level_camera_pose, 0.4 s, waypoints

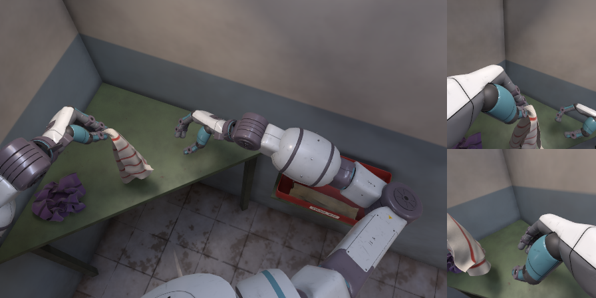R -128 1084 541, -65 71 -27, -39 -1 92, 41, tips 22 27 153, 30 89 154, 6 89 154. L -322 880 466, 53 82 22, 39 -1 -92, 0, tips 20 -50 153, 30 -62 155, 6 -58 153. Base. Camera 1286, 0 90 43, 100 0 0
R468771385435571473461499592041t500500500i500500500m500500500 L419720366553582522539499408000t500500500i500500500m500500500 B500500500

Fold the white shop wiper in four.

Lt504472489i498520491m500506496
